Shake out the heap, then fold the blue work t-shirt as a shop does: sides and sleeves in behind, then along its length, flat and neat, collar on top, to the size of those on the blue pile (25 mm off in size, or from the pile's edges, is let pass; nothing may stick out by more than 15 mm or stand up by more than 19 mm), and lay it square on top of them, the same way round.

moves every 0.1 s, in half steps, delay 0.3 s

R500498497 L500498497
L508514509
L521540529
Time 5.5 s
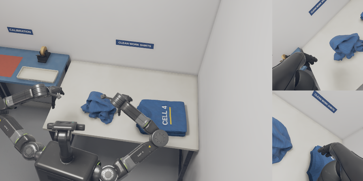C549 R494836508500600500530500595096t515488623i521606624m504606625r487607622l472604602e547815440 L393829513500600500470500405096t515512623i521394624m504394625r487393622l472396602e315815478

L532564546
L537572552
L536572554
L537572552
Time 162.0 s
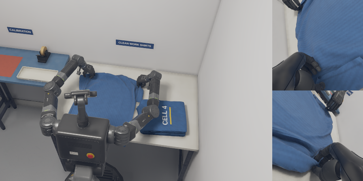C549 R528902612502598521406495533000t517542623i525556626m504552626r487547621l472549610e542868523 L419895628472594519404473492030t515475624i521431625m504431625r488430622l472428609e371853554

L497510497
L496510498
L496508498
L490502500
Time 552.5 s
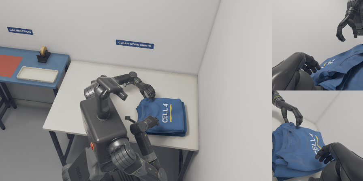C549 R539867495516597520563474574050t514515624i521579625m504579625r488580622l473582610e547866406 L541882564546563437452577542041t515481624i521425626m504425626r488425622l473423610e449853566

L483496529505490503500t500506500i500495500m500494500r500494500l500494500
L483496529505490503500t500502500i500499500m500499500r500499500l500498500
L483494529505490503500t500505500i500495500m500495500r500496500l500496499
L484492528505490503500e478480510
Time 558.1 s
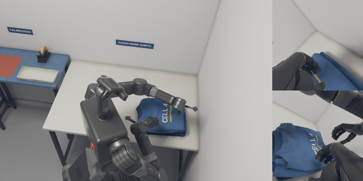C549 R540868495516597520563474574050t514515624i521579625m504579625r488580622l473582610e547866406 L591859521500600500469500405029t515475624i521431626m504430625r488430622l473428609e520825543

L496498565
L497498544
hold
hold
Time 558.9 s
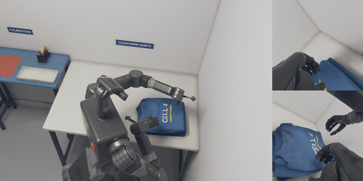C549 R540868495516597520563474574050t514515624i521579625m504579625r488580622l473582610e547866406 L590859540500600500469500405029t515475624i521431626m504430625r488430622l473428609e514819555

L497498497
hold
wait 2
L483496511499514496500
L469496522501528492500
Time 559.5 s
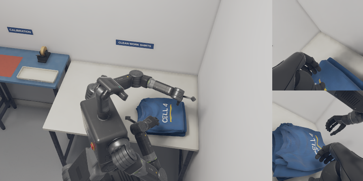C549 R540868495516597520563474574050t514515624i521579625m504579625r488580622l473582610e547866406 L590859540500600500469500405029t515475624i521431626m504430625r488430622l473428609e514819555

L458496531501538489500
L458496531501538489500
L458494531500538490500
L460494530502538490500
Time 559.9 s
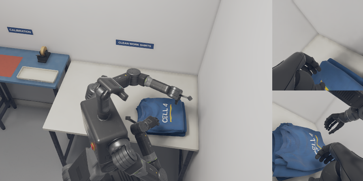C549 R540868495516597520563474574050t514515624i521579625m504579625r488580622l473582610e547866406 L588859542502600500462501408029t515475624i521431626m504430625r488430622l473428609e510820559

L460496530502538490500
L461496529501538489500e413490548
L460496530500538490500
L460496530501538489500
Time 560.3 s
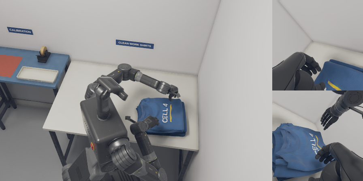C549 R540868495516597520563474574050t514515624i521579625m504579625r488580622l473582610e547866406 L581858548509600500440505420029t515475624i521431626m504430625r488430622l473428609e495821571

L460496530501538489500
L461496529501538489500
L461496529500538490500
L461496529501538489500
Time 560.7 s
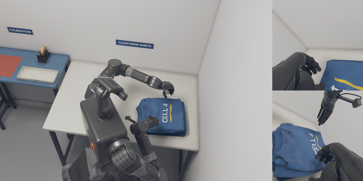C549 R540868495516597520563474574050t514515624i521579626m504579625r488580622l473582610e547866406 L573858555517599497420512441029t515475624i521431626m504430625r488430622l473428609e478819579

L461496529501538489500
L461496529501538489500
L463496530502538490500
L463496530502538490500
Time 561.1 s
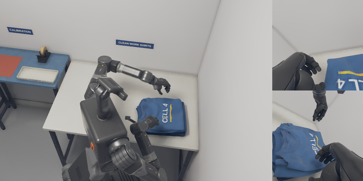C549 R540868495516597520563474574050t514515624i521579625m504579625r488580622l473582610e547866406 L566857561522597493409518463029t515475624i521431626m504430625r488430622l473428609e461816584

L463496530501538489500
L463496530500538490500
L463496530501538489500
L463496530502538490500
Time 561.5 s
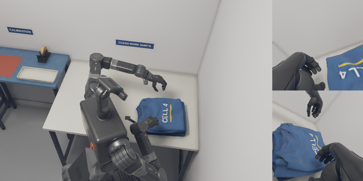C549 R539867495516597520563474574050t514515624i521579626m504579625r488580622l473582610e547866406 L559857566526596488404525486029t515475624i521431626m504430625r488430622l473428609e447811585

L464498532502538490500
R499500498502500499500t501502500r500498500l500499500 L466498528501540489500
R497504503505496496500i500498500m500498500l500498500 L470510511501542489500
R492508509509492492500t500503500i500497500m500497500r500497500l500499500 L475524495501542489500
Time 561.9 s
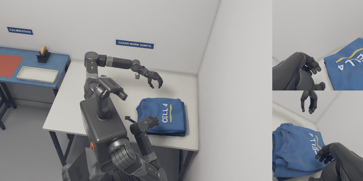C549 R539867495516597520563474574050t514515624i521579625m504579625r488580622l473582610e547866406 L552857572529594482405530507029t515475624i521431626m504430625r488430622l473428609e439808584

R490510513512488493500t500504500i500498500m500499500r500497500l500497500e501498479 L480534485501542489500
R489510514514488491500t500511498i500495499m500498499r500496500l500495500e501498479 L480536485501540489500
R490510513514488491500t500501500i500499500m500499500l500497500 L480536485503540487500
R487512513514488491500t500507499i500495499m500496499r500496500l500496500 L480536485503540487500e520522499
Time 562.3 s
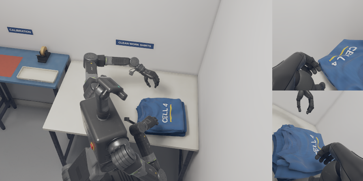C549 R538869497519595524559469575045t515517624i521577626m504577625r488577622l473580609e547867404 L546860575530592474414538534029t515475624i521431626m504430625r488430622l473428609e437811583

R487512513514488491500t500498501i500499500m500499500r500498500l500499500 L479536486501540489500e528522500
R487512513514488491500t500502500i500496500m500495500r500496500l500496500 L479534486501538489500
R490510513514488491500i500497501 L480536485502538490500
R490512510514488491500t500501500m500496500 L481536487502538490500
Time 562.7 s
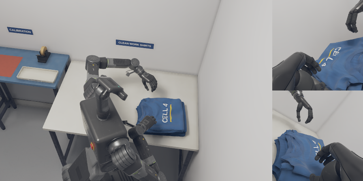C549 R536871500522592534551460576035t515524624i521573625m504575625r488573622l473575609e547866400 L542867572530590468429544556029t515475624i521431626m504430625r488430622l473428609e441815583

R493506508t500505500i500498500m500499500 L490522490501526494500
R497502503t501512498i500495499m500498500 L493508495
Rt500501500i500498499m500499500
Rt500496500i500501500 L499498498
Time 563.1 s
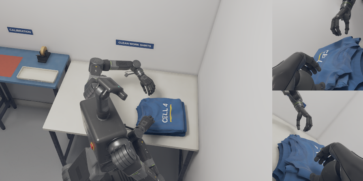C549 R535873503524588542544452576032t515524624i521570626m504571625r488570622l473572609e546867396 L538873570528588462446547570029t515475624i521431626m504430625r488430622l473428609e446820583

Rt499493501
R493502498505498496500t500493501i500505501m500503501r500503500l500503500 L503502497503502500500t500501500
R482506499514496491500m500503500 L505510496504504502500
R472510500520494489500t500494500i500506500m500506500r500506500l500505500 L505516496507508502500i500499499
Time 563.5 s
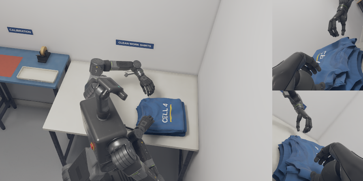C549 R534873504524587544542450576027t515527624i521568625m504569625r488570622l473572609e546867395 L537874570527588460450548572029t515475624i521431626m504430625r488430622l473428609e447821582

R467512501524492488500t500495500l500504500 L502518496508508504500
R467512501524492488500r500504500 L503518497508508504500t500501500i500499500m500499500r500499500l500499500
R466512502524492488500t500495500i500504500m500504500r500505500l500505500e470512473 L505518496507508505500
R474514506519494492500e477510485 L505518496505508503500
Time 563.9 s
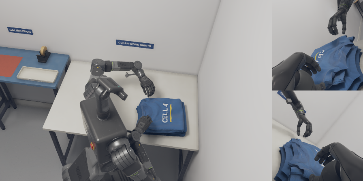C549 R531874504527582550538443573037t515521624i521573626m504573625r488573622l473576610e543868392 L538876569525589462451546575030t515476624i521431625m504430625r488430622l473428609e449822582

R484516513512496496500i500503500m500503500 L502516499
R495520519 L500516497
R500520523 L502514499
R502516522 L502510496
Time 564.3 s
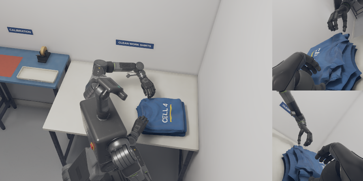C549 R525876505530572563530431565048t515515624i521578625m504578625r488579622l473581610e537871387 L538880569521591464455541579032t515477624i521430625m504429625r488429622l473427609e452824582

R502506519 L504504489
R503500516 L506500482
R501498514 L506498479
R501500514 L506498479
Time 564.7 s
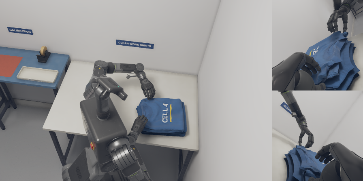C549 R525880510530570564529429564050t515514624i521579625m504579625r488580622l473582610e535872390 L538883569520591465455541580032t515477624i521430625m504429625r488429622l473427609e453825581

R503500516 L506498479
R503500516 L504500486t500499500i500501500r500505500l500504500
R503498516 Lt501493499i500504499m500502500r500506500l500506500
R501498514 L499500498t500496500i500504500m500504500r500503500l500503500
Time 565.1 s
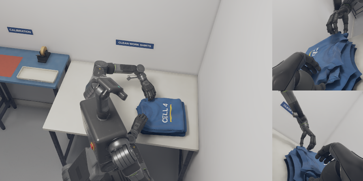C549 R525880513530571564529429564050t515514624i521579625m504579625r488580622l473582610e535873393 L539883566520591465455541580032t515477624i521430625m504429625r488429622l473427609e453825581

R501498514 L498500501t501492498i500504499m500502499r500503500l500503500
R501500514 L497500503t501482495i500510498m500505499r500503500l500503500
R501500514e507498518 L498500504t503472489i499515495m500508497r500504500l500504500
R501498514 Lt502477491
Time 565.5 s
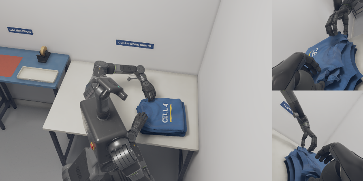C549 R525880517530571564529429564050t515514624i521579625m504579625r488580622l473582610e535873396 L540883564520591465455541580024t515472624i521433625m504432625r488434622l473432609e453826581

R500498513 L500500503i500509497m500506498r500503500l500503500
R499494508 L498500501i500511497r500503500l500503500
R498486501 L497498503t502487495m500504500r500503500l500503500
R497478497 Lt502486494i499513496m500505499r500503500l500503500
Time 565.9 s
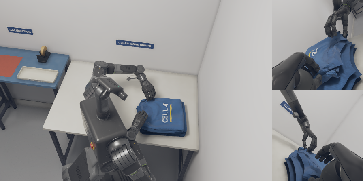C549 R525880520529571564529429564050t515514624i521579625m504579625r488580622l473582610e535873400 L539884565520591465455541580001t516455619i520441623m504439623r488437622l473435609e453826581

R496474495 L498498501t502486494m500505499r500503500l500503500
R493474495 L498498501t502485493i499515495m500506499r500503500l500503500
R493472495 L498498504
R501478486496500501500t500503500i500499500r500495500l500496500 Lt502484492m500506498r500502500l500502500
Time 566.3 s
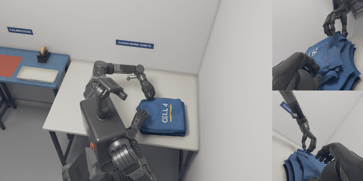C549 R525878520530571564529429564050t515514624i521579625m504579625r488580622l473582610e535873401 L539884566520591465455541580000t516454619i521441624m504441623r488441622l473439609e453826581

R512482470487500506500t501508500i500496500m500498500r500494500l500494500 Lt502483492i500516494r500502500l500502500
R520488455479500509500t500504500i500495500m500495500r500496500l500497500e537480485 Lm501506498
R524488450476500512500t500508499i500495500m500497500r500497500l500496500 Lt502482492r500502500l500502500
R524490450476500512500t500501500i500498500r500498500l500500499 Li500517494
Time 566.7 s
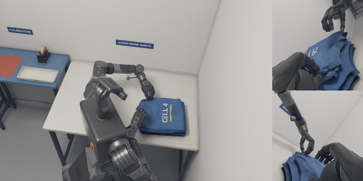C549 R524874519529572563530430565048t515516624i521579625m504579625r488578622l473580610e536873402 L538884567520591465455541580000t516455620i520441625m504443624r488444622l473442609e453826581

R522490451475500510500i500499500m500499500r500498500l500497500 Lt502482491m500506497
R517492461481500508500t500508498i500494499m500496499 Lt502481491i499518493m500507497r500501500l500501500
R510494477t499500500i500498500m500498500r500499500 Li498518493r500502500
Rt500503500i500498500 Lm500507497l500501500
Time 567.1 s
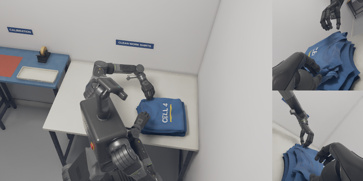C549 R528872509523583551534444575038t515522624i521574625m504576625r488574622l473576609e543869398 L539884567520591465455541580000t517454621i521441626m505443624r488446622l473444609e453826581

Rt500496501i500502500m500499500 Lt502480490i499519492l500501500
R500498500500500500500i500501500m500498500 Lm500508497
Ll500501500
hold
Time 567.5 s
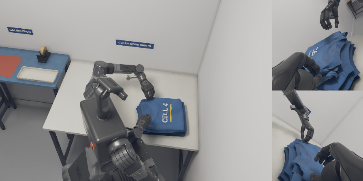C549 R530872505521586546536450579033t515524624i521571625m504574625r488572622l473574610e546867396 L539884567520591465455541580000t516454621i520441626m504443624r488448622l473445609e453826581

Lr500501500
hold
hold
L502498499
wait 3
R500510497500498500500t500501500r500499500l500499500
R501522494t500506499i500497500m500499500r500498500l500498500
